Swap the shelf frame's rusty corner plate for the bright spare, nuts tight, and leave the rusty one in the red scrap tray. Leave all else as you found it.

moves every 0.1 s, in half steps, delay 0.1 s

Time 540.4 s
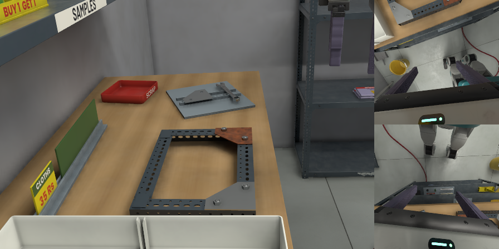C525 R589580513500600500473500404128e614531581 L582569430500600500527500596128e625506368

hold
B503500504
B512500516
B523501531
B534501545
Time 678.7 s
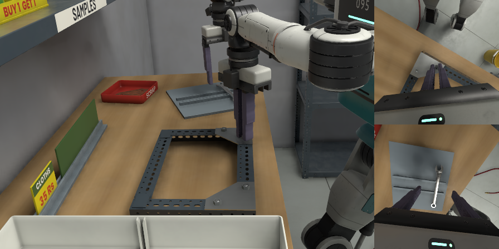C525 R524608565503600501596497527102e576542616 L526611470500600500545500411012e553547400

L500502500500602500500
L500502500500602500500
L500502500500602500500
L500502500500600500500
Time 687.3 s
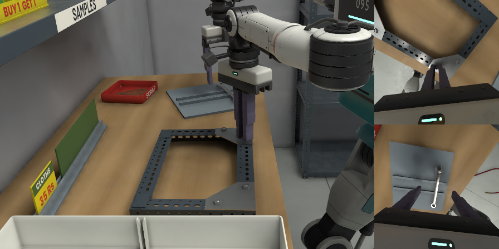C525 R524608565503600501596497527102e576542616 L526612470500600500452500588012e553547400

L500500500498606500500
L498500500498608500500
L498500500500608500500
L500500500500582500500
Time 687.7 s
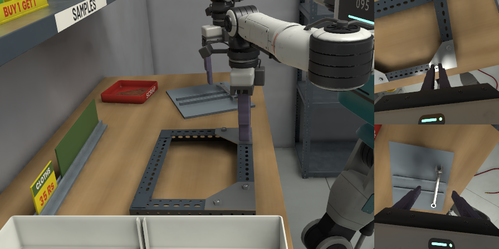C525 R524608565503600501596497527102e576542616 L526612470500600500540500592012e553547400

L500500500500540500500
hold
hold
R500500500500500500460 L500500500500500500510
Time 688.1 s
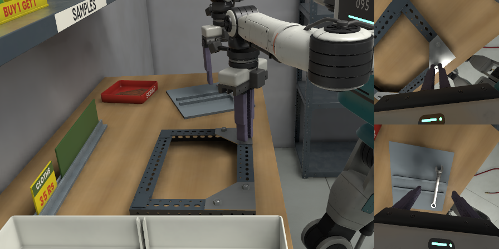C525 R524608565503600501596497527102e576542616 L526612470500600500563500577012e553546400

R500500500500500500460 L500500500500500500507
R500500500500500500460
hold
R500500500500500500460
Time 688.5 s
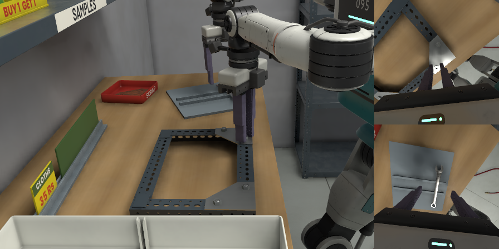C525 R524608565503600501596497527086e576542616 L526612470500600500563500577022e553546400

R500500500500500500460
R500500500500500500472
hold
hold
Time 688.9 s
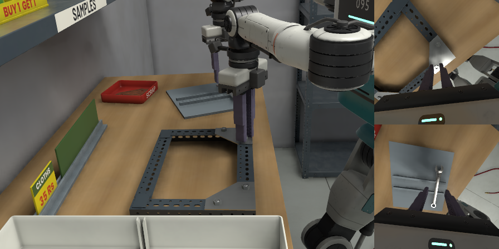C525 R524608565503600501596497527044e576542616 L526612470500600500563500577019e553546400

hold
L500500500500492500500
R500504500 L500500500500452500500
R500508500 L500500500500408500500
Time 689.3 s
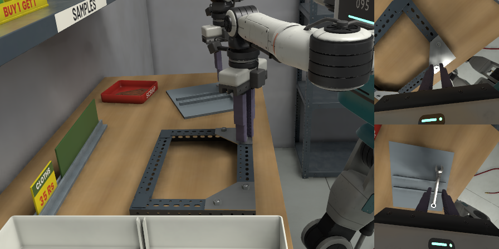C525 R524608565503600501596497527034e576542616 L526612470500600500558500582019e553546400

L500500500500388500500
L500500500500384500500
L500500500500384500500
L500500500500384500500
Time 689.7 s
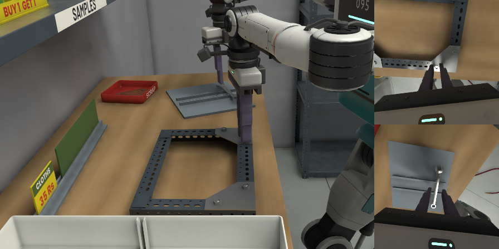C525 R524609565503600501596497527034e576543616 L526612470500600500479500598019e553547400

L500500500500384500500
L500500500500384500500
L500500500500384500500
L500500500500384500500
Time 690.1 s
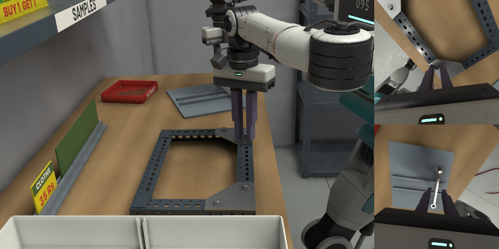C525 R524609565503600501596497527034e576543616 L526612470500600500411500546019e553547400

L500500500500384500500
L500500500500386500500
L500500500500386502500
L500500500500384502500e500492498
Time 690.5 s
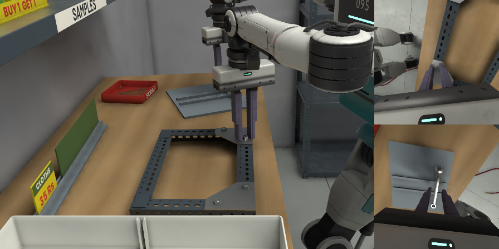C525 R524609565503600501596497527034e576543616 L526612470500600500407500462019e553547400

L500500500500384500500
L500500500500384500500
L500500500500384500500
L500500500500384500500
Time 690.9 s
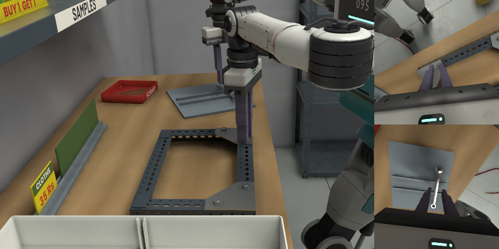C525 R524609565503600501596497527034e576543616 L526612470500600500470500405019e553546400

L500500500500384500500
L500500500500384500500
L500500500500384500500
L500500500500384500500
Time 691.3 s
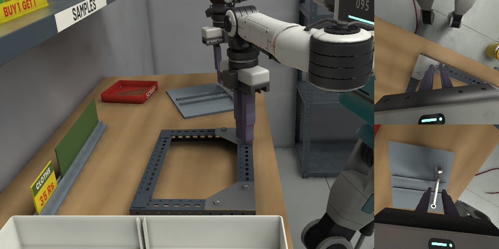C525 R524609565503600501596497527034e576543616 L526612470500600500554500416019e553547400

L500500500500384500500
L500500500500394500500
L500500500500434500500
L500500500498476500500
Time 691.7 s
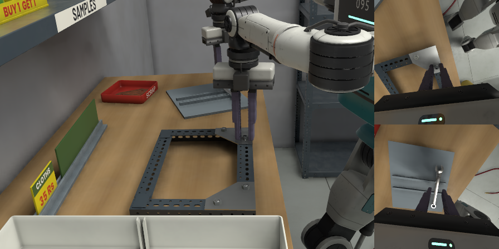C525 R524609565503600501596497527034e576543616 L526612470500600501598500479019e553547399

hold
L500500500500500500500
hold
L500500500500500500481
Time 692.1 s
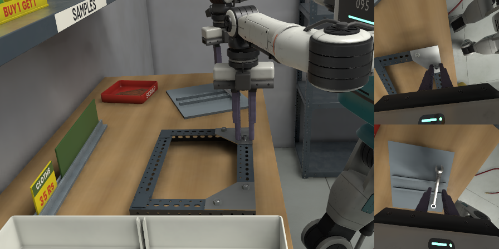C525 R524609565503600501596497527034e576543616 L526612470500600500599500484019e553547400

hold
hold
hold
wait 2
R500504500 L500500500500508500500
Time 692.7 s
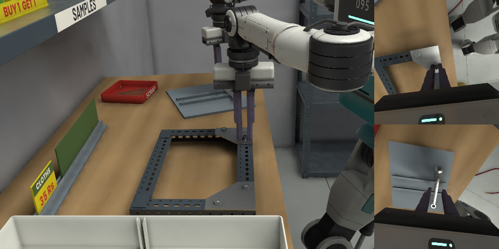C525 R524609565503600501596497527034e576543616 L526612470500600500599500484012e553547400

R500524500 L500500500500546500500
R500544500 L500500500500584500500
R502544500 L500500500500602500500
R500530500e498498498 L500500500500606500500
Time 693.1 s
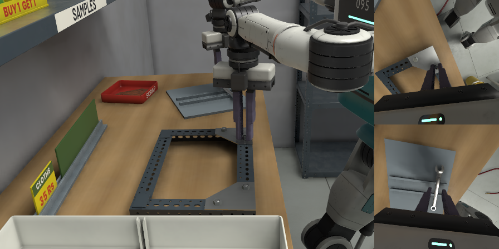C525 R524614565503600501596497527034e576543616 L526612470500600500588500453012e553547400

R500516500e498496498 L500500500500608500500
Re498498498 L500500500500608498500
L500500500500606498500
L500500500500606500500
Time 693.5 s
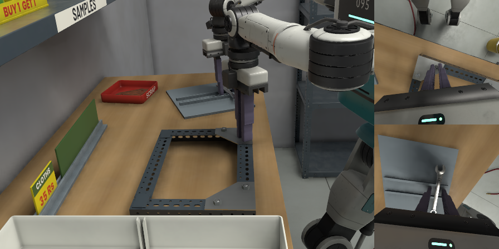C525 R524618565503600501596497527034e576543616 L526612470500600500517500402012e553547400

L500500500500606500500
L500500500500606500500
L500500498500608500500
L500500498500608500500
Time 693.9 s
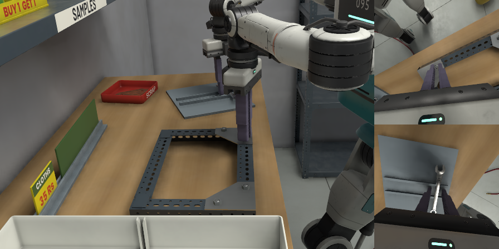C525 R524618565503600501596497527034e576543616 L526612470500600500450500413012e553547400

L500500498500606500500
L500500498500606500500
L500500498500606500500
L500500498500606500500
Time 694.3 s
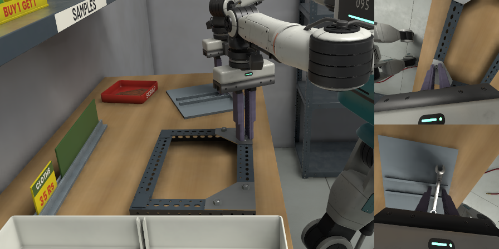C525 R524618565503600501596497527034e576543616 L526612470500600500403500476012e553546400

L500500498498606500500
L500500498498608500500
L500500498500608500500
L500500498500606500500
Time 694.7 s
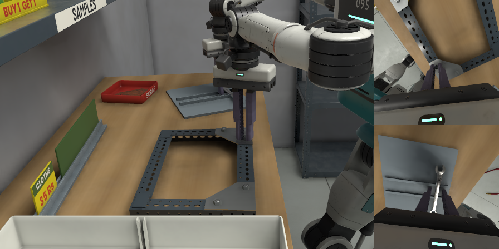C525 R524618565503600501596497527034e576543616 L526612470500600500416500554012e553546400

L498500498498606500500
L498500498498606500500
L498500500498606500500
L498500500500606500500
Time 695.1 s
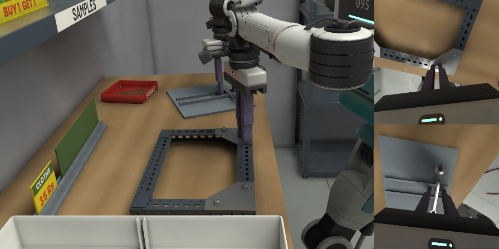C525 R524618565503600501596497527034e576543616 L526612470500600500480500598012e553546400

L498500500500608500500
L498500500500600500500
L498500500500562500500
hold
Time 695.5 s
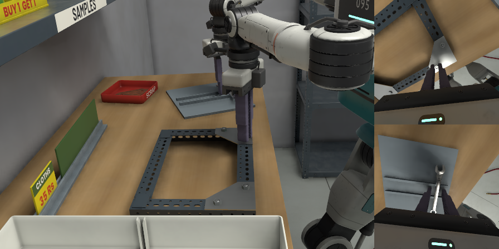C525 R524618565503600501596497527034e576543616 L526612470500600500555500583012e553546400

hold
L498500500500500502500
hold
hold
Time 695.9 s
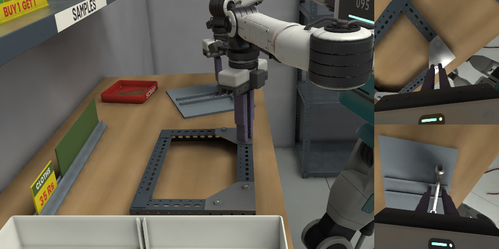C525 R524618565503600501596497527034e576543616 L526612470500600500563500577012e553546400

R500500500500500500466 L498500500500500500510
L498500500500500500507
hold
hold
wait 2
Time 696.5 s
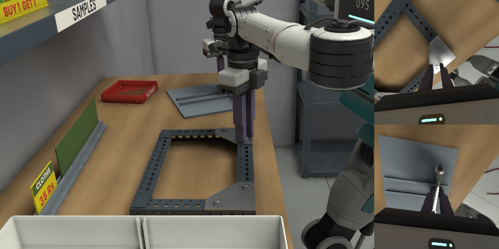C525 R524618565503600501596497527013e576543616 L526612470500600500564500577022e553546400

R500498500 L502500500500490500500
R500486500 L502500500500450500500
R500470500500496500500 L500500500500408500500
R500454496500476500500 L500500500500390500500
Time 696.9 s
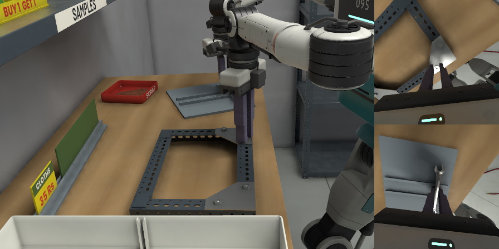C525 R524617565503600501596497527013e576543616 L526612470500600500550500586019e553546400

R501448490500454500500 L500500500500386500500
R501460486498430500500 L500500500500384500500
R504474482496412500500 L500500500500384500500
R502484480496404500500 L502500500500384500500
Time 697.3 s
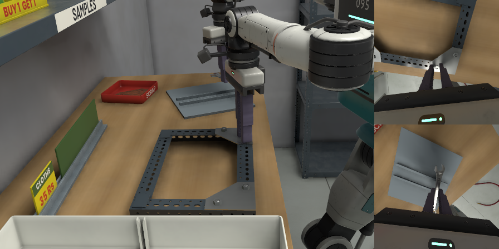C525 R524607563503600501583497556013e575542616 L526612470500600500468500595019e553547400

R502490480498402500500e489484493 L502500500500384500500
R502490482498404500500 L500500500500384500500
R502488482498404502500 L500500500500384500500
R504490480498404500500 L500500500500384500500
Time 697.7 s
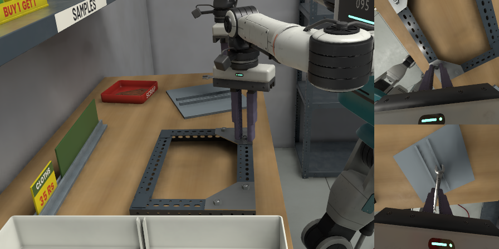C525 R524604559502600501524499597013e573539615 L526612470500600500407500537019e553547400

R504490480498404500500 L500500500500384500500
R502492482496402500500 L500500500500384502500
R502490482496402500500 L500500500500384502500
R502490482498404502500 L500500500500384500500
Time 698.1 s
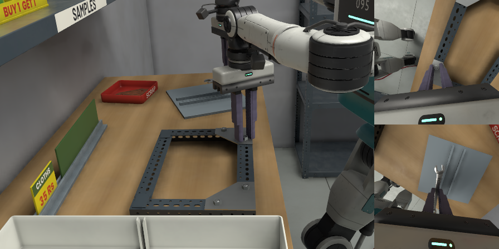C525 R525602555502600501453500588013e571538614 L526612470500600500412500452019e553547400

R502490480498404502500e489490493 L500500500500384500500
R502490480498402500500e489484493 L500500502500386500500
R504490482498402500500 L500500502500386500500e500492498
R502490482498404502500 L500500500500384500500
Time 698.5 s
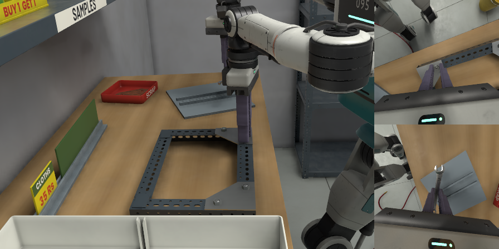C525 R526600551501600500406501533013e568536612 L526612470500600500480500402019e553548400

R502490480500404502500 L500500498500384502500
R504490480500404500500 L500500498500384502500
R504490482500406500500 L500500500500384500500
R501492486500422500500 L500500500500384500500
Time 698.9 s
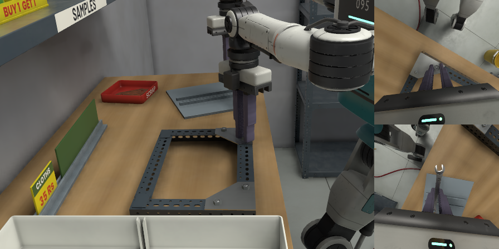C525 R527598547500600500407500462013e566535610 L526612470500600500562500422019e553547399

R501494490500444500500e494494497 L500500500500392500500
R501496494500472500500e500490500 L500500500500434500500
L500500500500476500500
R500500500500498500500
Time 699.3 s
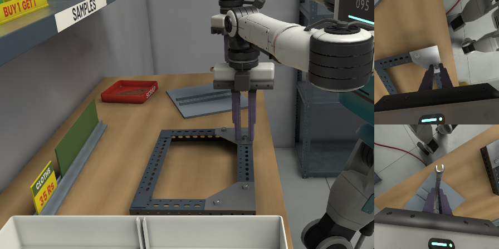C525 R527597544500600500432500427013e564534609 L526612470500600500598500482019e553547400

hold
hold
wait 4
R502500500
hold
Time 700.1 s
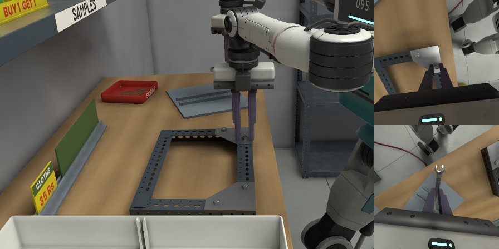C525 R527597544500600500433500426013e564534609 L526612470500600500599500484019e553547400

hold
hold
L500500500500500500481
hold
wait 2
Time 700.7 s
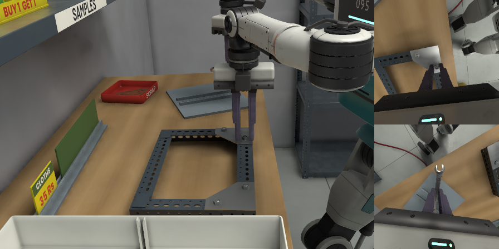C525 R527597545500600500433500426013e564534609 L526612470500600500599500484016e553547400

hold
hold
L500500500500524500500
L500500500500566500500
L500500500500596500500
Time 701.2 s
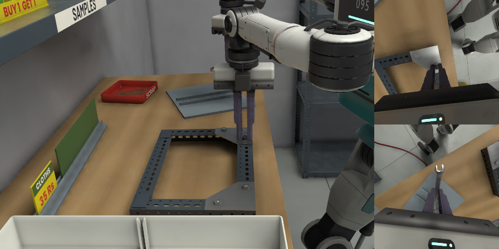C525 R527597545500600500433500426013e564534609 L526612470500600500597500477012e553547400

L500500500500606500500
L500500500500608500500
L500500500500606500500
L500500500500606500500
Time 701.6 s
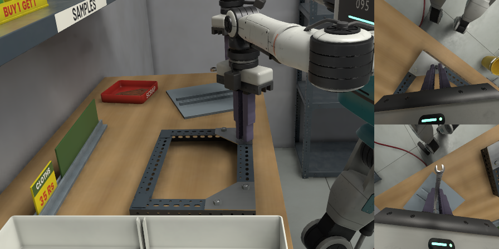C525 R527597545500600500433500426013e564534609 L526612470500600500546500411012e553547400

L500500500500606500500
L500500500498606500500
L500500500498608500500
L500500498500608500500
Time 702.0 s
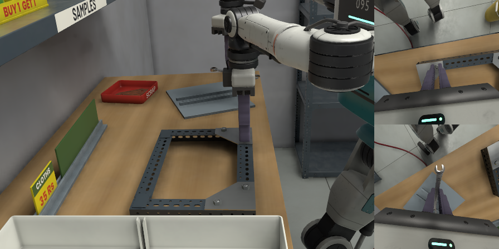C525 R527597545500600500433500426013e564534609 L526612470500600500478500402012e553547400

L500500498500606500500
L500500498500606500500
L500500498500606500500
L500500498500606500500
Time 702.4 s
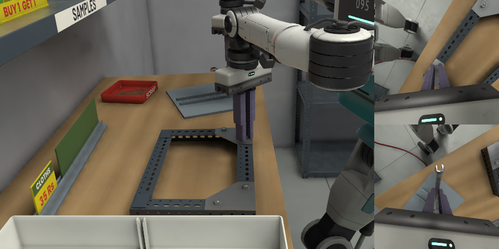C525 R527597545500600500433500426013e564534610 L526612470500600500414500449012e553547400

L500500498498608500500
L500500498498608500500
L500500498498606500500
L500500498500606500500
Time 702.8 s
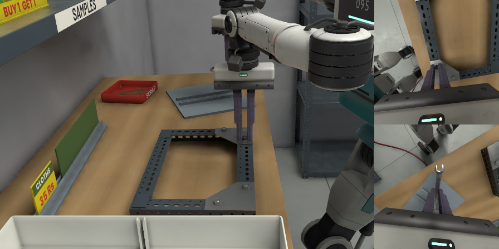C525 R527597545500600500433500426013e564534609 L526612470500600500404500527012e553547400

L500500498500606500500
L500500498498606500500
L498500498498608500500
L498500498498608500500
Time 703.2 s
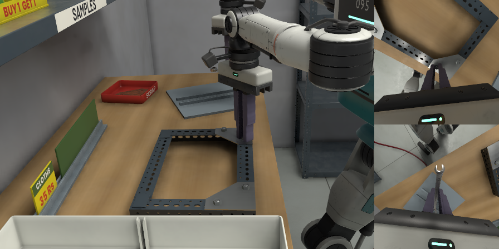C525 R527597545500600500433500426013e564534609 L526612470500600500452500588012e553547399

L498500500500606500500
L498500500500606500500
L498500500500606500500
L498500500500582500500
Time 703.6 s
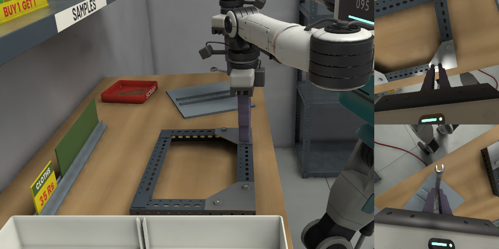C525 R527597545500600500433500426013e564534609 L526612470500600500530500595012e553547400

L498500500500540500500
hold
hold
L500500500500500500510
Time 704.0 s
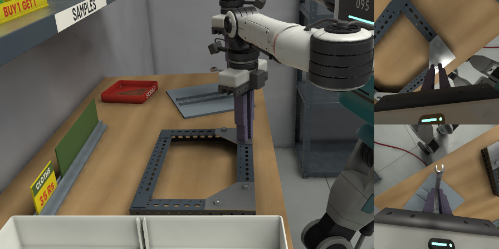C525 R527597545500600500433500426013e564534609 L526612470500600500563500577012e553547400

L500500500500500500507
hold
hold
hold
hold
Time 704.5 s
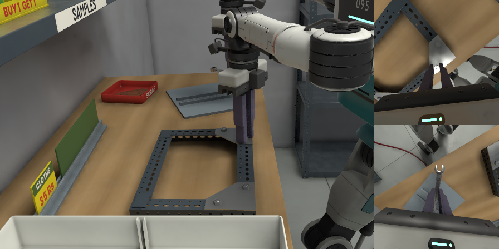C525 R527597545500600500433500426013e564534609 L526612470500600500564500577019e553547400

L500500500500492500500
L500500500500450500500
L500500500500408500500
L500500500500388500500
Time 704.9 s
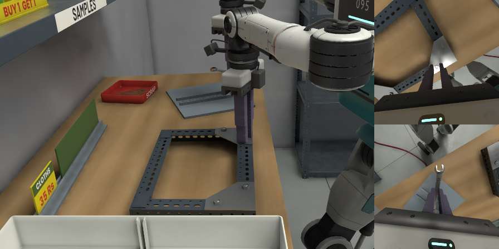C525 R527597545500600500433500426013e564534609 L526612470500600500532500595019e553547400

L500500500500384500500
L500500500500384500500
L500500500500384500500
L500500500500384500500
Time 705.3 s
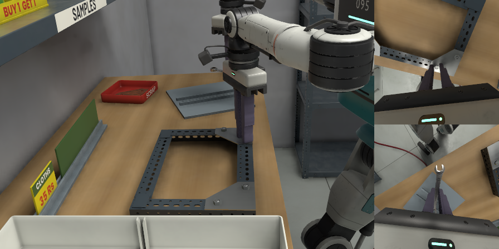C525 R527597545500600500433500426013e564534609 L526612470500600500458500591019e553547400

L500500500500386500500
L500500500500386500500
L500500500500384500500
L500500500500384500500
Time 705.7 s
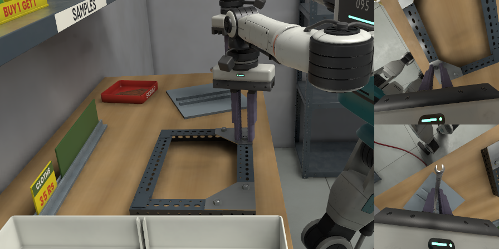C525 R527597545500600500433500426013e564534609 L526612470500600500404500527019e553547400

L500500500500384500500
L500500500500384500500
L500500500500384500500
L500500500500384500500
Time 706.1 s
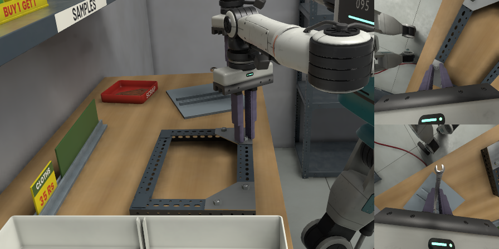C525 R527597545500600500433500426013e564534609 L526612470500600500425500434019e553548400

L500500500500384500500
L500500500500384500500
L500500500500384502500e500496500
L500500500500384502500
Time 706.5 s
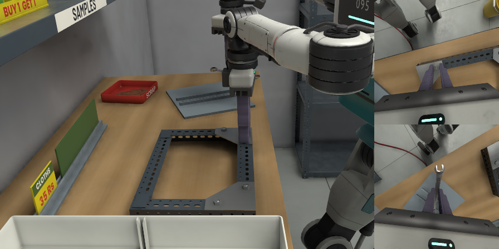C525 R527597545500600500433500426013e564533609 L526612470500600500502500400019e553548400

L500500500500386500500
L502500500500386500500
L500500502500384500500
L500500502500384500500
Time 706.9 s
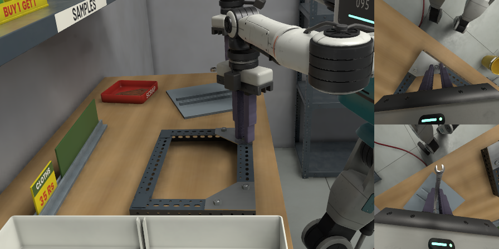C525 R527597545500600500433500426013e564533610 L526612470500600500570500429019e553548400

L500500500500392500500
L500500500500432500500
L500500500500476500500
hold
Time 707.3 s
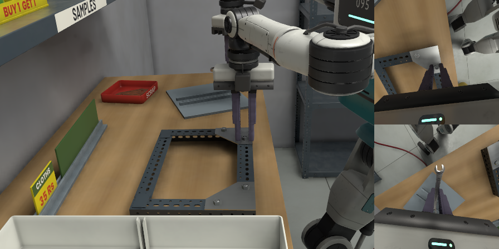C525 R527597545500600500433500426013e564533610 L526612470500600500599500484019e553548400

hold
L500500500500500500481
hold
hold
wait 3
